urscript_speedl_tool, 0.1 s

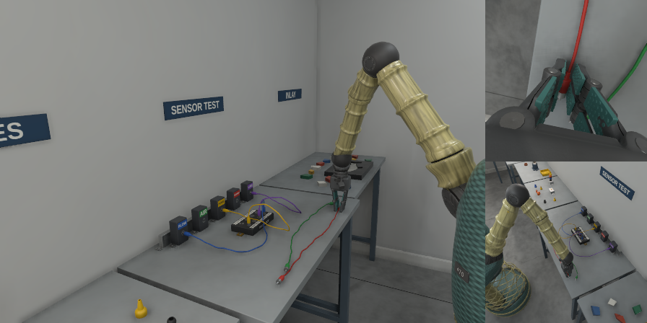R 421 571 1440, -1 100 1, -86 -1 51, 13. Base. Camera 590, -1 23 97, 100 4 0

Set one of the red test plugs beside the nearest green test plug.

speedl(in_tool([0.007, 0.007, -0.072, 0.00, 0.00, 0.00]), a=5)
rq_move(255)
set_base([0.000, 0.000, 0.00])
